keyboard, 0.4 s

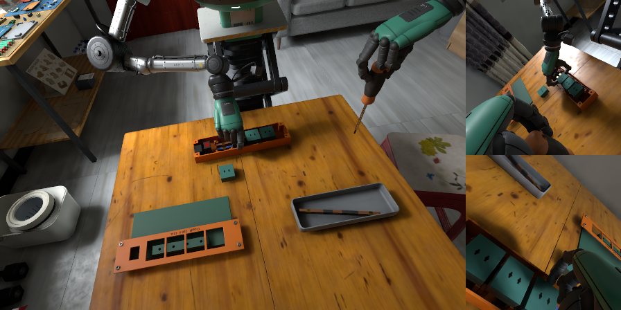R -43 531 499, -1 100 1, 19 2 -98, 26, tips 16 19 106, 16 75 107, 6 45 63, -10 42 56, -22 42 51. L 276 309 458, -3 100 -4, 100 3 1, 24, tips 14 -27 124, 23 -65 125, 6 -67 126, -10 -43 56, -21 -38 54. Base. Camera 1237, -8 77 64, 99 10 0

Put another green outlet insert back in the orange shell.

R> z8 thumb 0 -6 3 index -1 6 2 L> x15
